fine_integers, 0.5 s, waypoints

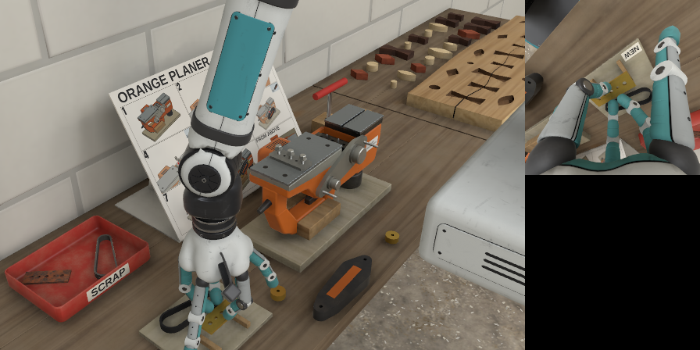R 439 233 65, 0 0 -100, 100 0 0, 18, tips 0 -17 147, 96 -31 143, 8 15 147, -9 15 146, -90 -29 145. Base. Camera -1 673 698, 53 -65 -54, -78 -63 0
43944,23347,6510,22193,22216,1,1825,0,-1694,14691,9583,-3120,14265,838,1464,14679,-931,1490,14624,-8968,-2940,14496,0,0,0

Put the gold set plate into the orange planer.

43921,23354,8354,22358,22059,-1,355,0,-938,14261,10034,-3223,13982,597,809,14351,-714,924,14338,-8897,-2932,14522,3,10,0
